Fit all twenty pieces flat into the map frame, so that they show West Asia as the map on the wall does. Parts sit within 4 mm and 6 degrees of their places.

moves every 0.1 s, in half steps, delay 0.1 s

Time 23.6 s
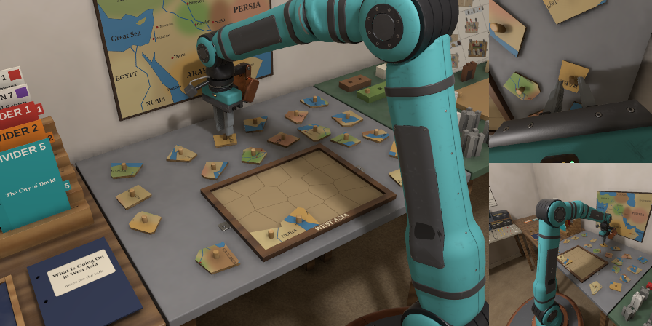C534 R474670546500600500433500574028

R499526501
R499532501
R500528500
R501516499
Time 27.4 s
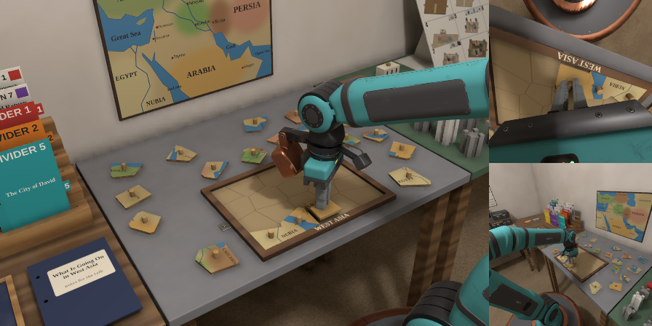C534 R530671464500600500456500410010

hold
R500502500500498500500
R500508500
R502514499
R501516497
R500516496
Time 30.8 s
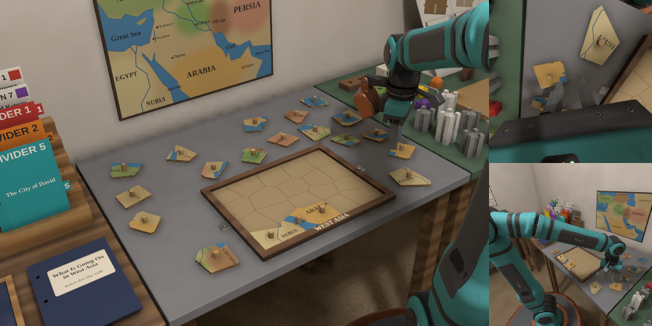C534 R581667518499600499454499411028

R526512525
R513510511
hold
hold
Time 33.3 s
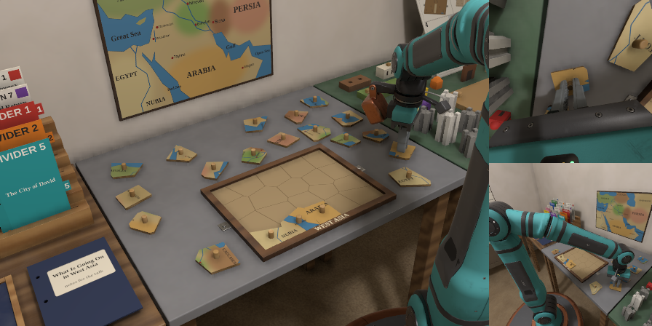C534 R587675524500600500453500412010

R480440475500526500500
R460460451500552500500
R439478429500576500500
R426490413500594500500
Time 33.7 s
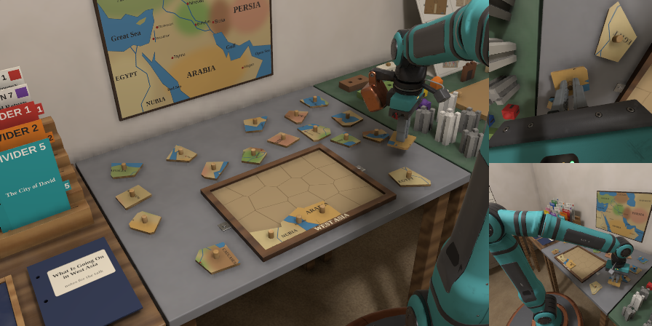C534 R584666521500600499444500417010

R418496404501602502500
R419498402501606501500
R416498402502606501500
R419498402500606500500
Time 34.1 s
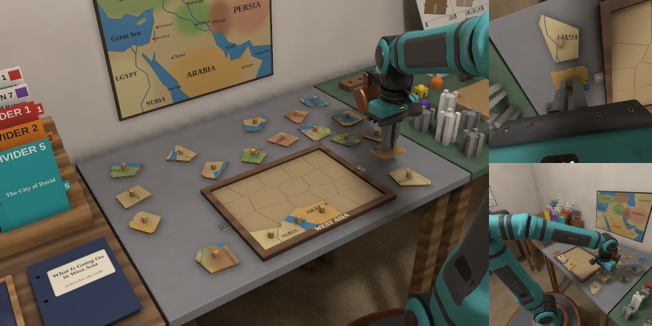C534 R572665508500600500410500456010

R418498402499606502500
R417498403500608502500
R417498402500608502500
R416498403498608502500
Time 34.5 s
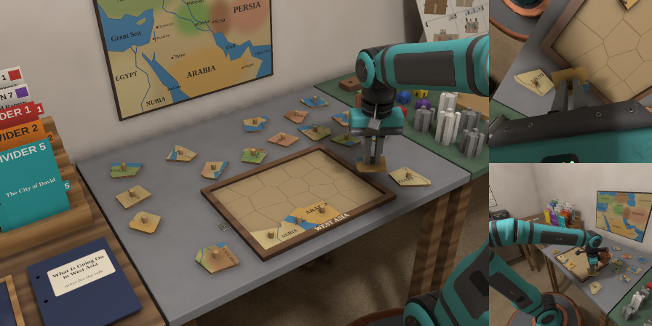C534 R560665493501600501401501512010

R418502404499604502500
R428510413499594503500
R440522429498578501500
R459526449498556501500
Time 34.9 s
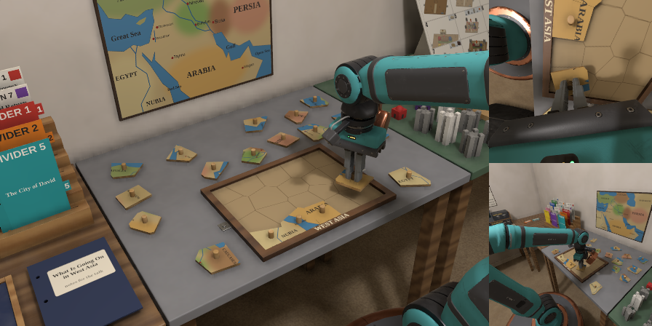C534 R547666478500600501422500563010

R473524467499536501500
R483518483
R492514491
hold
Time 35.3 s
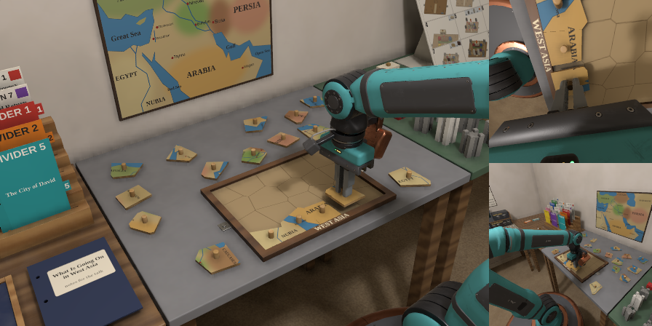C534 R542669472500600500440500580010

R498504499
hold
R500500500
hold
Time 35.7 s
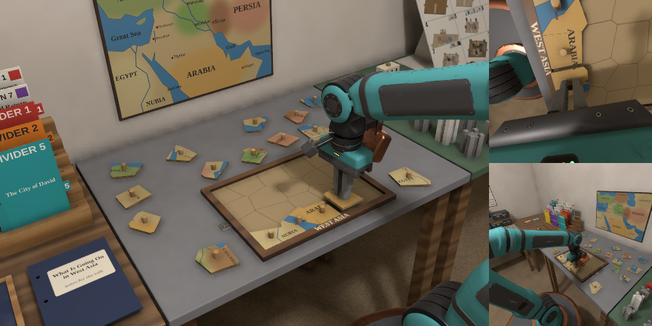C534 R541671472500600500441500581010

hold
R500502497
R500508497
R500514497
R498516499
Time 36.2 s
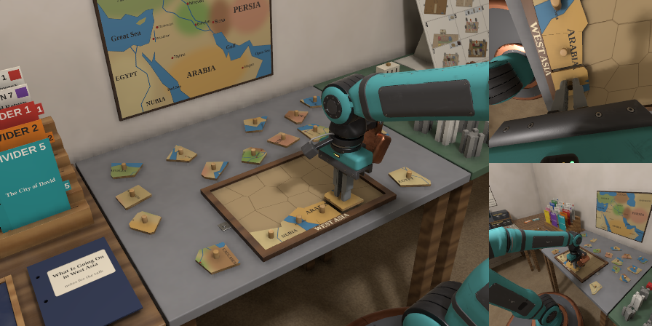C534 R541672471500600500441500581010

R498516496
R499512494
R499508494
hold
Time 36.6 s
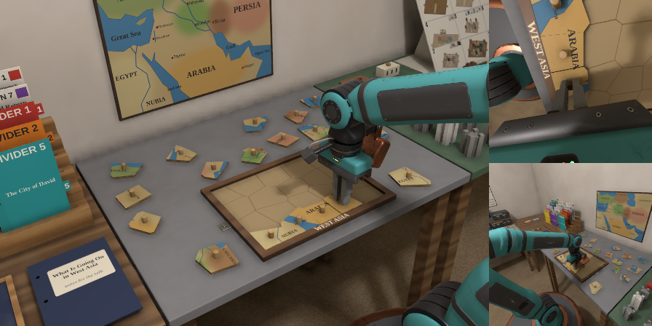C534 R541674471500600500441500581010

hold
hold
R500500497500502500512
hold
hold
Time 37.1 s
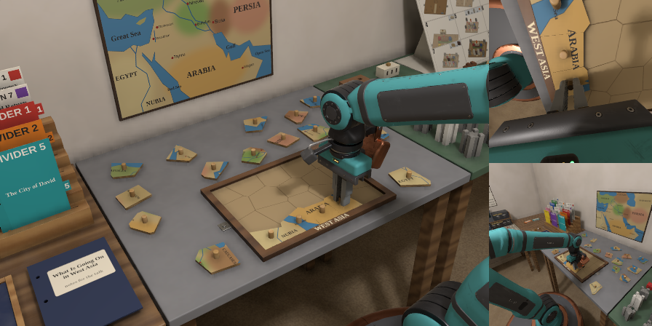C534 R541674471500600500441500581022

hold
R501488498500500500506
R501468498
R497454508
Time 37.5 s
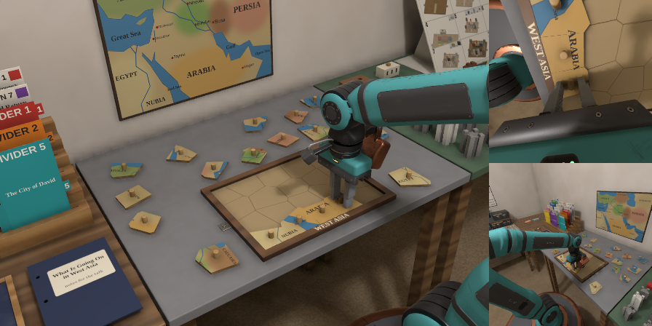C534 R541674471500600500442500581028

R488452523
R472464556500502500500
R453480592500504500500
R438490625500506500500
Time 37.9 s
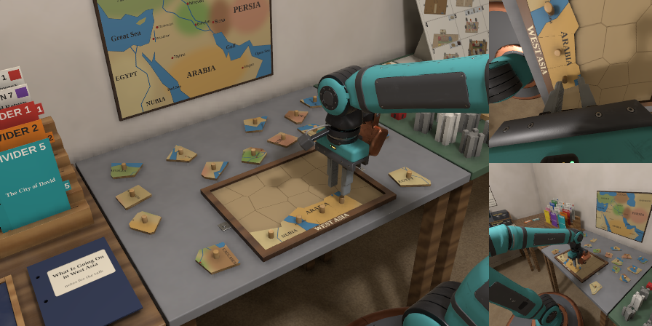C534 R539667475500600500442500581028

R428496643500506500500
R426498651500506500500
R426500651501508498500
R427500651501508498500
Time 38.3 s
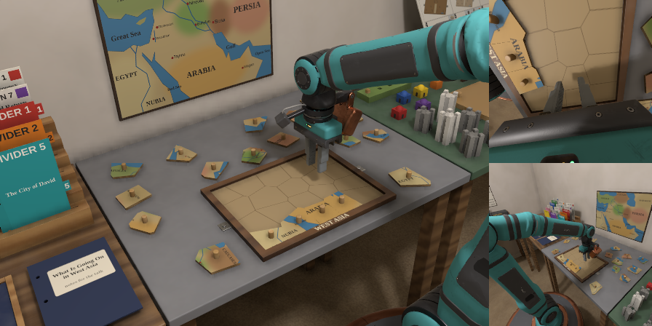C534 R528667497500600499445500583028

R427500651503508499500
R426498652502506501500
R426498652502506501500
R426498651502508501500
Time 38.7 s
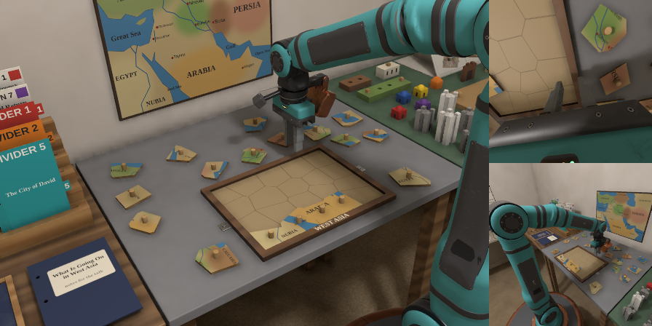C534 R516667521500600500448501585028

R427500652502508501500
R428500650502508501500
R427498652502506501500
R432502641500506500500
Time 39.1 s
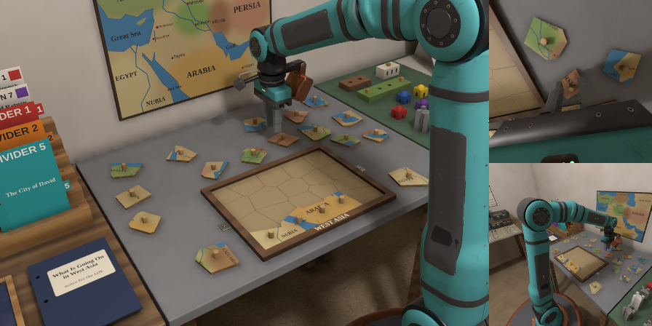C534 R505667544500600500451500587028

R441508623500506500500
R457514593
R472514562
R484510535502502501500
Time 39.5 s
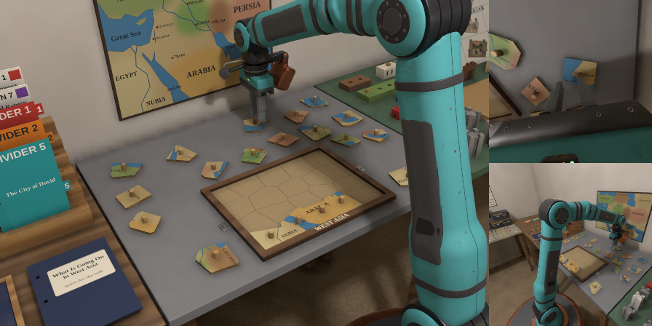C534 R496669563501600499454501589028

R493506517
R499506506
hold
hold
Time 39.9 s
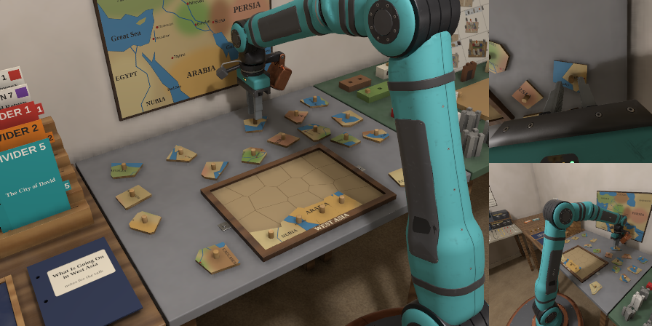C534 R494670566501600500454501589028

hold
hold
R501512498
R498526499
R498532499
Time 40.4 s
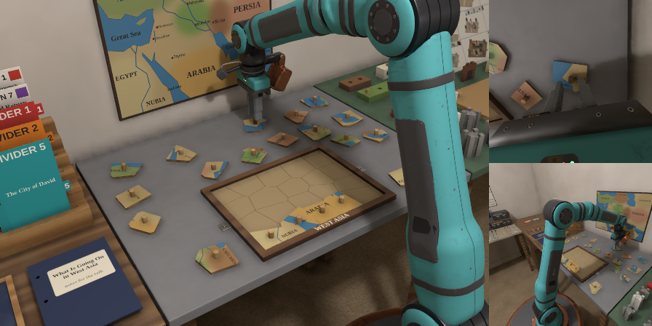C534 R494671567500600500455500589028

R500526500
R501514498
R503506499
hold
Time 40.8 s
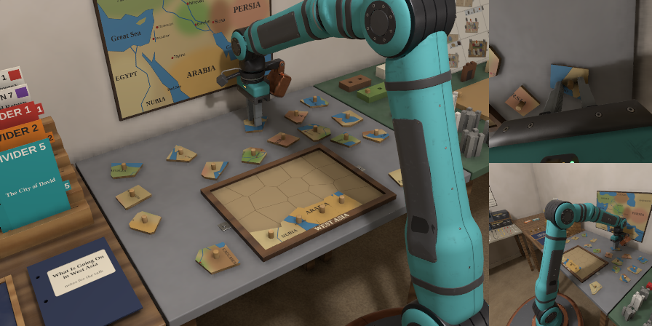C534 R494676567500600500455500589028

R503498499500500500472
hold
hold
hold
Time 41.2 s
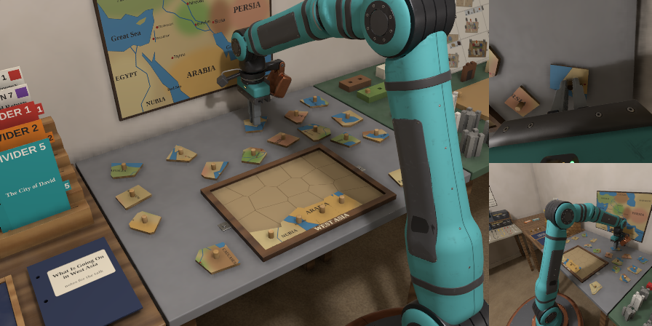C534 R494676567501600500455500589010

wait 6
R503470499
R505446496502498501500
R513432484502490501500
R525438464500478500500
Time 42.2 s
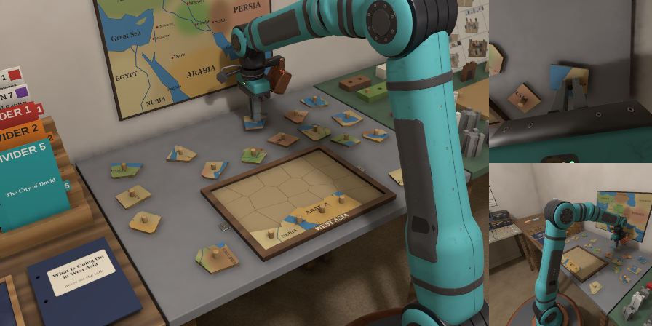C534 R494672567500600500454500589010

R549458429500454500500
R571478398500434500500
R586488374500418500500
R595494363500412500500
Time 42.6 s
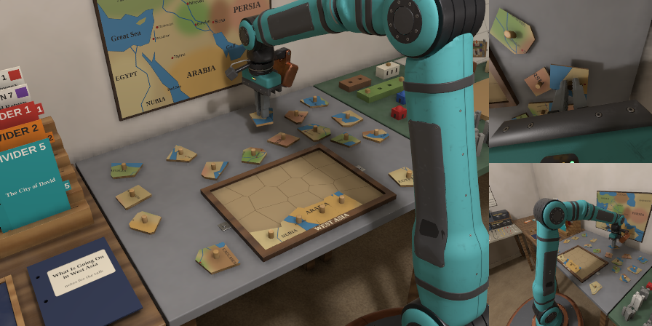C534 R501665556500600500434500575010

R597496359500408500500
R597498359500408500500
R597498359500406500500
R596498358497406499500
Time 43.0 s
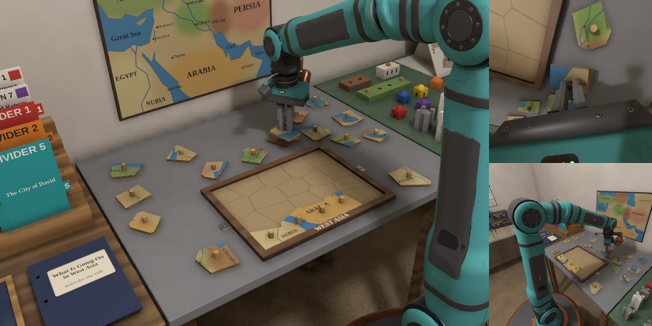C534 R516665535500600501406500535010

R597498359498406499500
R598498360498408498500
R598498360500408500500
R598498358500408500500
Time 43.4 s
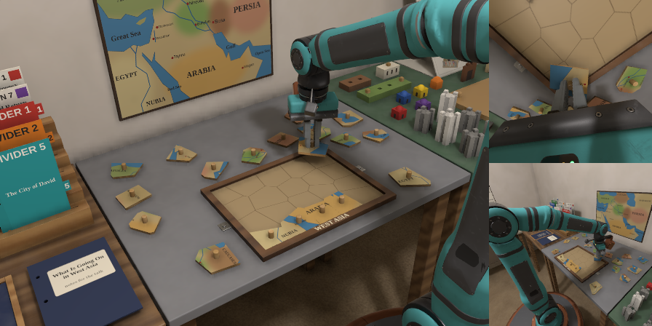C534 R531665513500600500401500486010

R597498359500408500500
R594500361500408500500
R585510377498418499500
R569520397498432499500
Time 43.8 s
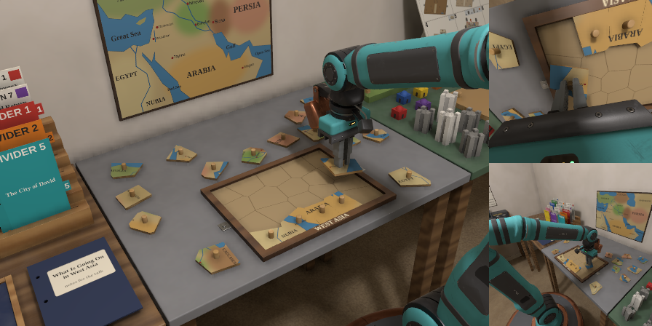C534 R546665491500600501420500440010

R550526427498452499500
R530524453499470499500
R516520476500484500500
R507514489
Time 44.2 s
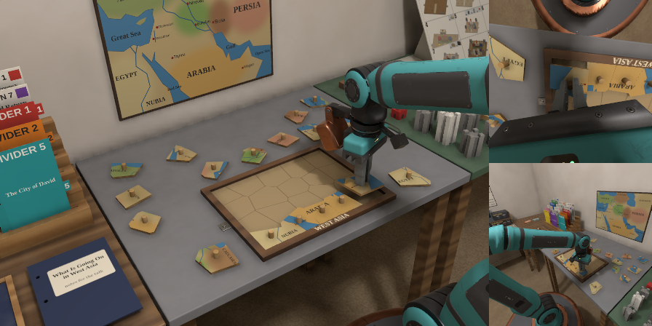C534 R554669480500600500438500422010

hold
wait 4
R499500498
R497500500
hold
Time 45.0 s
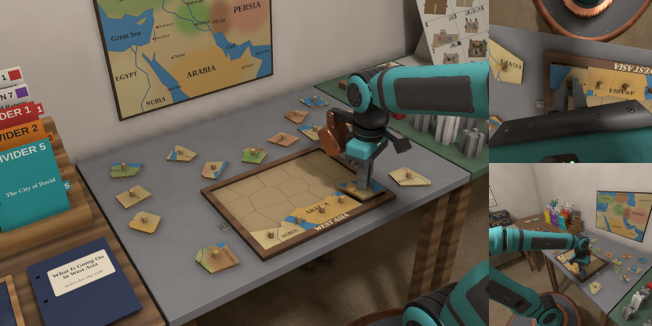C534 R554671479500600500439500420010

hold
hold
hold
R502504499
R502508499
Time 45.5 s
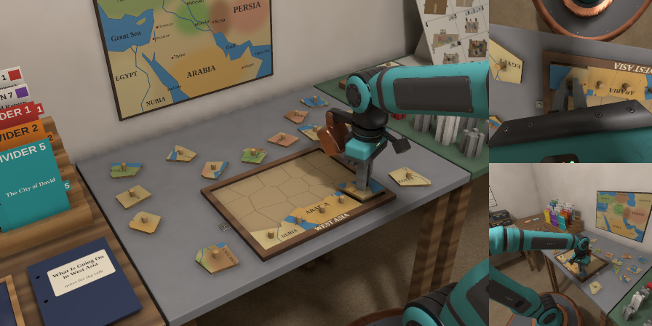C534 R554671479500600500439500420010

R502514499
R502516499
R500516497
R502512496
